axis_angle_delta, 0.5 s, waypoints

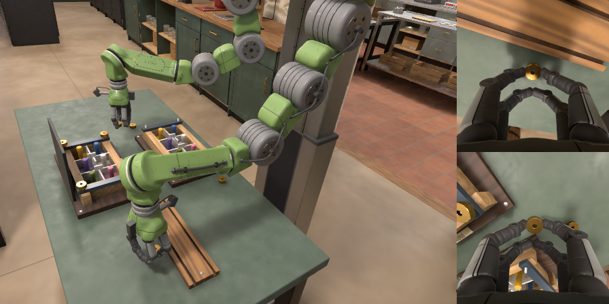R 436 -388 74, 0 0 -100, -51 -86 0, 19, tips 18 -15 147, 18 21 147, -18 7 143, -18 -7 143. L 579 195 35, 0 0 -100, -26 97 0, 18, tips 19 17 146, 18 -17 145, -18 -5 141, -18 5 141. Base. Camera 761 706 697, -51 -66 -55, -82 56 9

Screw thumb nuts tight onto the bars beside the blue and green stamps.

right position: 0.0 0.0 0.0; gripper: 0.5; thumb: 0.0 0.8 -0.3; index: -0.4 -1.3 -0.4; middle: 0.0 -0.2 -0.1; ring: 0.0 0.1 -0.1
left position: 0.0 0.0 4.2; rotation: 0.04 0.95 0.31 0.2; gripper: 0.4; thumb: 0.0 -2.2 -1.0; index: 0.0 3.2 -1.6; middle: 0.0 1.8 -1.0; ring: 0.0 -1.8 -1.0
base: 0.0 0.0 0.0
